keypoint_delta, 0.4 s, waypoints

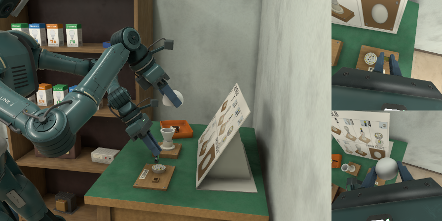R 20 237 919, 59 78 20, 32 0 -95, 56. L -28 436 1025, 57 81 -11, -19 0 -98, 16. Base. Camera 544, 0 28 96, 100 0 0

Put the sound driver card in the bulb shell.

R500500501503500490497500508 L522457640504500515497500484 B500500500
